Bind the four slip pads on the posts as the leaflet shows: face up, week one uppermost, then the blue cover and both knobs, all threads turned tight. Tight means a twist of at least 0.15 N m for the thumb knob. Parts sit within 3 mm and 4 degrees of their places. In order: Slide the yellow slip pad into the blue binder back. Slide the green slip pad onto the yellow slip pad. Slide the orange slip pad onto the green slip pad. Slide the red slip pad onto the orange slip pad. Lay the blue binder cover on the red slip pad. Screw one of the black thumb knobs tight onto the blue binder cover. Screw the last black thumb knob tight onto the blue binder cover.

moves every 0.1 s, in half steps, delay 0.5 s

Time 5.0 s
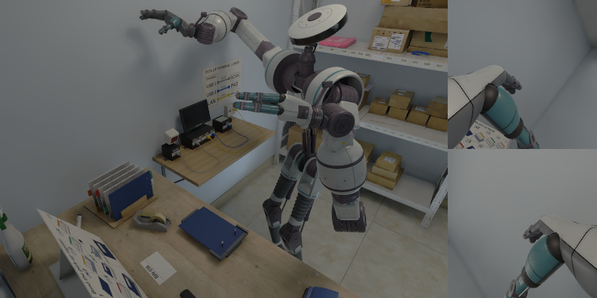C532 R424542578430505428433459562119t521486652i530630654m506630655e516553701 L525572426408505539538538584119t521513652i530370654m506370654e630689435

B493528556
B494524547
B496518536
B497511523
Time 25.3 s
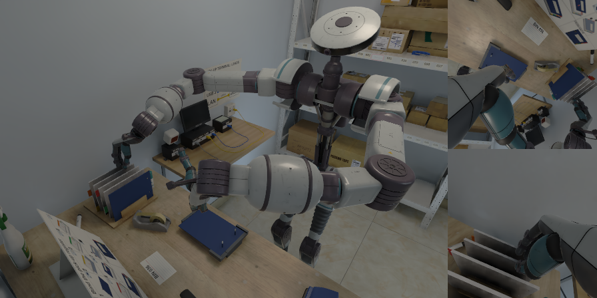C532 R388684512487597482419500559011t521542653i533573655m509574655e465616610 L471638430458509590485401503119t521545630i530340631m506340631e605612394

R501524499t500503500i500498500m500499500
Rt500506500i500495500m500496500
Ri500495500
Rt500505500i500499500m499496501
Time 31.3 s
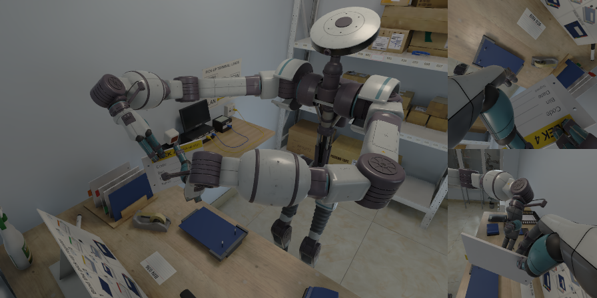C532 R447623443539592507540489409000t520549652i532569655m508569653e459609557 L467639440458510590484401504119t521535639i530350639m506349641e600613396

hold
Rt503526489i498483493m500488494 L492502514501500501500
L485506527503500503500
L482508536503500503500
L483504534503500503500
L488502530
L490502521
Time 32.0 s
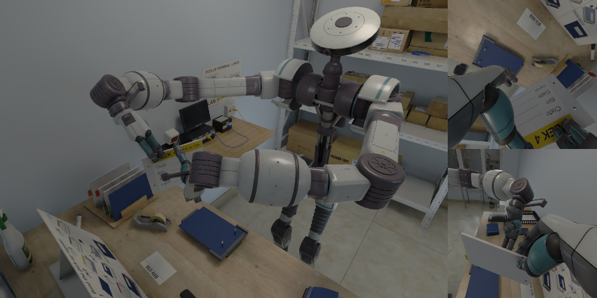C532 R447623443539592507540489409000t520549652i533569655m508569653e459609557 L466639440458510590485401503119t521535639i530350639m506349641e600613396

L496502510
hold
hold
L500500500t500498501i500501502m500502502
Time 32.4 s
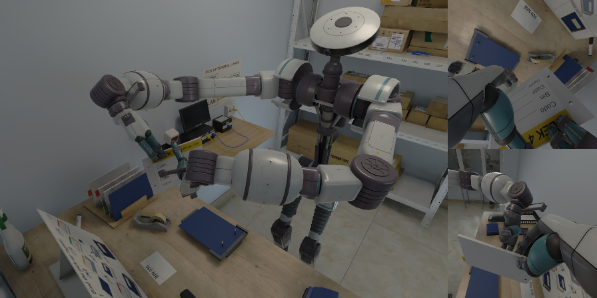C532 R447623443539592507540489409000t521549652i534568654m510570653e459609557 L462640448459507591487401502119t521535639i530350639m506349641e597615398

Lt500494502i500505504m500506504
Lt500491505i500508506m500509506
Lt500490506i500510507m500510507
Lt500495504i500511507m500511507
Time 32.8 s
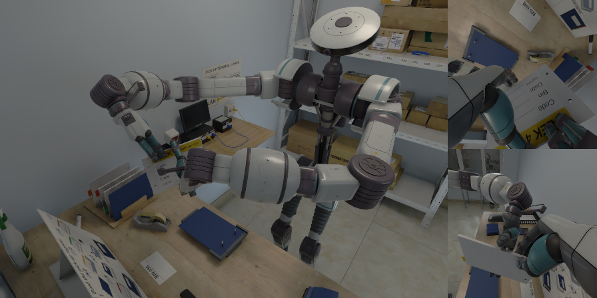C532 R447623443539592507540489409000t521549652i534568654m510570653e459609557 L462640449458507591487401502119t521535639i530350639m506349641e596615398

Lt500507496i500500499m500499499
Lt500503497i500501499m500498497
Lt500500499i500501499m500498497
Lt500494503i500505503m500503502
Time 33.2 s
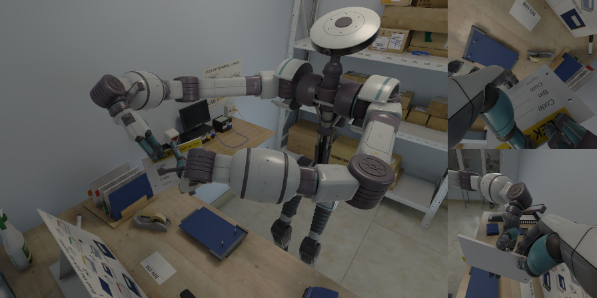C532 R447623443539592507540489409000t521549652i534568654m510570653e459609557 L462640449458507591487401502119t521528644i530357646m506358647e596615398

Rt504526490 Lt500494503i500506503m500504502
Lt500493503i500507504m500505503
Lt500492503i500509504m500505502
Lt500491503i500510504m500505502
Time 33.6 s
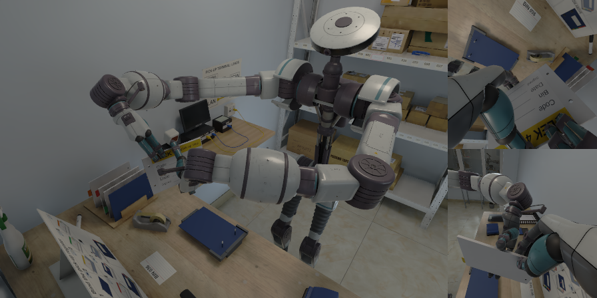C532 R447623443539592507540489409000t521549652i534568654m510570653e459609557 L462640449458507591486401502119t522530642i530359646m506358647e596615398

Lt500490503i500511504m500506502
Lt500490503i500512504
Lt500490503i500513505m500507502
L500498500
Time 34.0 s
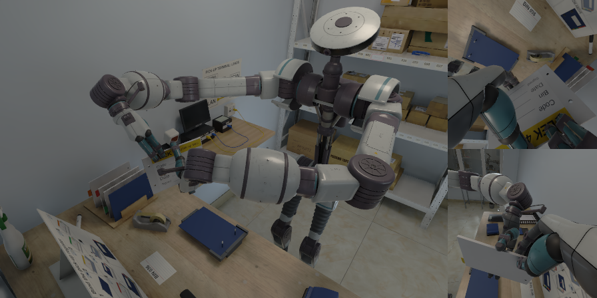C532 R447623443539592507540489409000t521549653i534568654m510570653e459609557 L462640449458507591486401502119t522526644i529361648m506361649e596615398

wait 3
Rt503520492i497488495m499490495
Rt501507498i499496499m499497499
Rt500499500i500501500m500501500
hold
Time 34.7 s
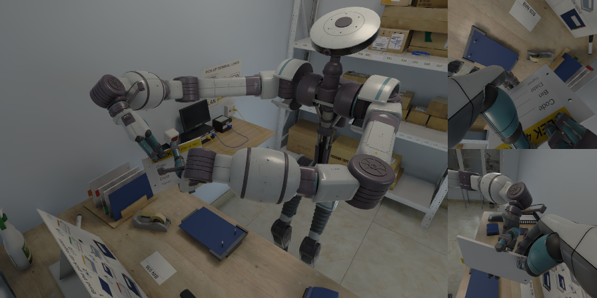C532 R447623443539592507540489409002t521548653i534569655m510571654e459609557 L462640449458507591487401502119t522524645i530360648m506361650e596615398

hold
Rt501500500i500501500m500501500 Lt499490503i500515505m500508502
Rt501498500i500503500m500503500
Rt501492500i500508500m500508500
Rt501491500
Rt500494500i500504500m499503501
Rt500498500
hold
R500496500m500499500
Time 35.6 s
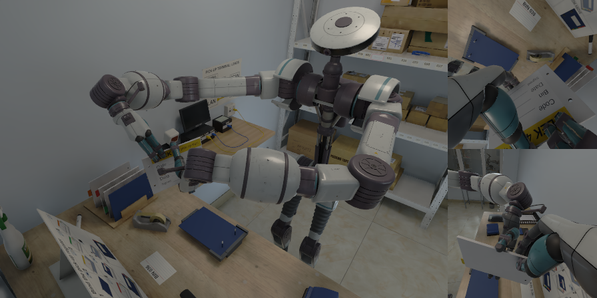C532 R447623443540592507540489409010t521544653i534573655m510575654e459609557 L462640449458507591487401502119t522524645i530360648m506361650e596615398

R497474500
R492452503500502500500 L501502501500498497500
R482456516501518501500 L509510503500490489500
R472478531504536501500e493486567 L516522504497482477500e514476491
R466508546506548500500e494498600 L520534508493472468500e517462489
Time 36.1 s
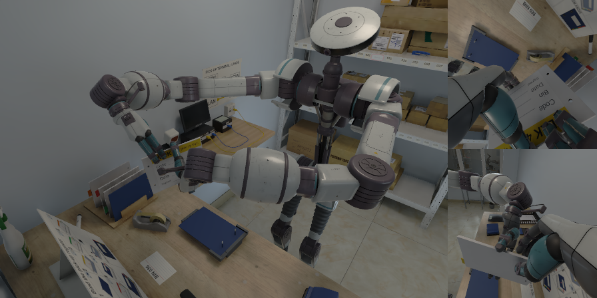C532 R447623443540592507540489409020t521538653i534578655m509578655e459609557 L462640449458507591487401502119t522524645i530360648m506361650e596615398

R467528551506554500500 L521536513491466460500
R467544554504558501500 L523544514491464455500
R468548550504558501500t500501500i500498500m500498500 L523544511491464455500t498490503
R469544548504558501500t500504500i500496500m500496500 L523542508491464455500
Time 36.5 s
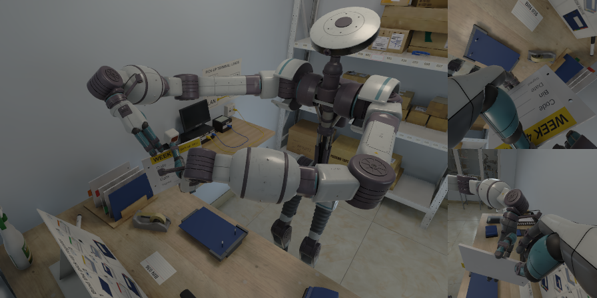C532 R444615444540592504532491406019t521538653i534578655m509578655e459605562 L463642449454510588481402501119t522524645i530360648m506361650e598613397

R471544547504558501500t501507499i499497499m500497499 L523544508491462455500
R471546550506558503500t500500501i500499500m500499500e519494592 L521544510491462455500
R471546550506558503500t500499500 L518544513491464455500
R469544551506558503500t500507498i500496499m500496499 L517544511491464455500
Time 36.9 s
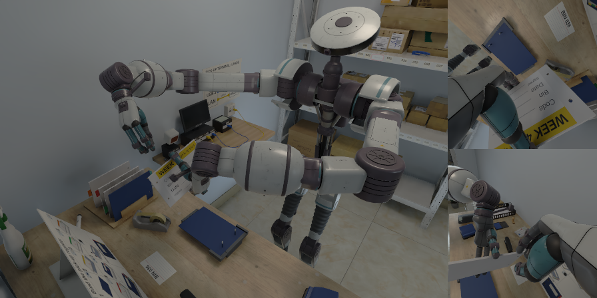C532 R436623455538592491488496401019t521538653i534577655m509577655e459607585 L467653451438533572450414496119t522524645i530360648m506361650e599605396

R469544548504558501500t500501500i500499500m500499500 L517542511491464455500
R471544547507556501500t500504499i500498499m500498499 L517544511493464453500
R471544547507556501500t500497501i500502501m500501501 L516544510493462453500
R471546544506558503500t500498501 L514546508491462455500e448488541
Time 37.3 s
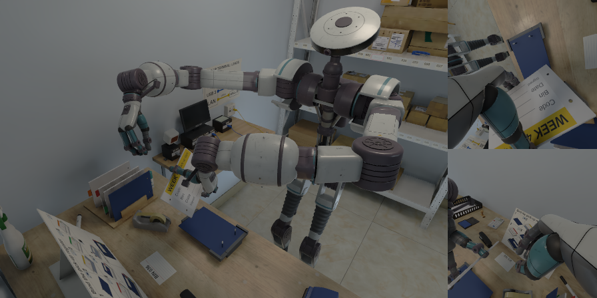C532 R430631463532593482452499412013t522542653i534575654m509575654e462607604 L471662452435554554429431484119t522524645i530361648m506361650e595597399

R469546546507558504500 L514546508491464455500
R472544545509556503500 L513544510491464455500
R472546545507556501500 L513548510491464455500
R471544544507558501500e497502494 L511550508491464455500
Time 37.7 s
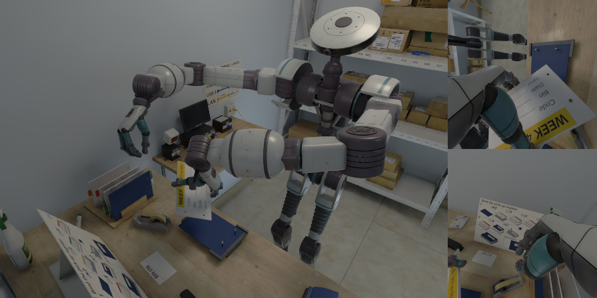C532 R423640473523594474421502439007t522545652i534572654m509573654e466607614 L475672454445577534417456465119t522525645i530361648m506361650e586594405

R471544544510558501500e493502485 L513552507491464458500
R471544544510558501500e491506477 L509562506494472466500
R471546544510558501500e490510470 L506572503496480476500e473562527
R471544541509556503500e488510466 L503568503497490489500e489568514
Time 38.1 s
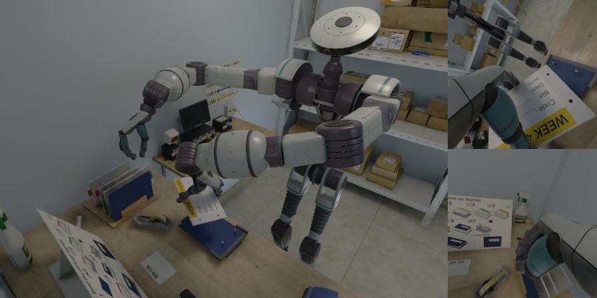C532 R415651484508595470402503482011t521542653i534574655m509573655e467609617 L480684455471594514421484441119t522525645i530361648m506361650e575595414

R472550540510554501500 L501558501e500564503
R478556534507546501500 L500530500e503534500
R483564526507536501500 Le501512499
R490564516506520500500
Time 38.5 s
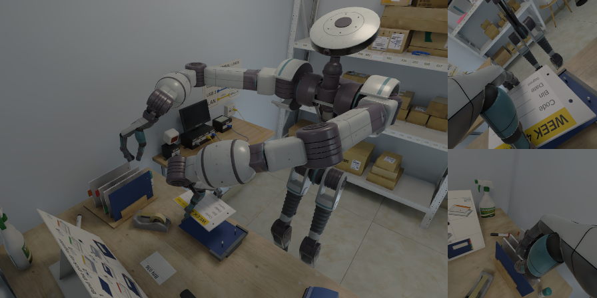C532 R409659493498596473402503520011t521542653i534574655m509573655e465610614 L482696456492599507432500426119t522525645i530361648m506361650e567605422

R499554504
R500532503
hold
hold
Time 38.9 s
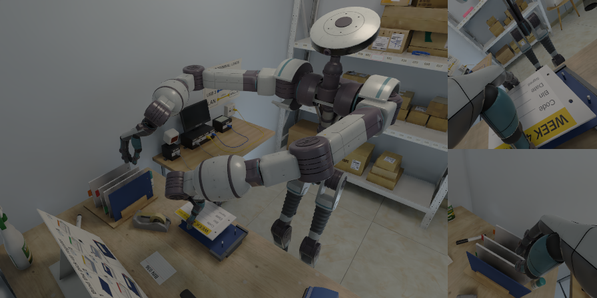C532 R403670500488597479415501553011t521542653i534574655m509573655e464613608 L483706456495600506435502424119t522525645i530361648m506361650e567614422

hold
R501502499 Li499515505m501507501
hold
R500510500 L504504493
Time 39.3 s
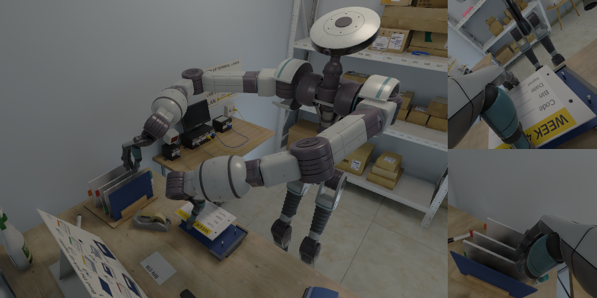C532 R402679502487598482418500558011t521542653i534574655m509573655e463615606 L483706456495600506435501424119t522525645i530361648m506361650e567614422

R501524499499502501500 L515510481499498499500
R506532497 L525516474
R507530496 L527516473500500497500
R506522494 L521512479
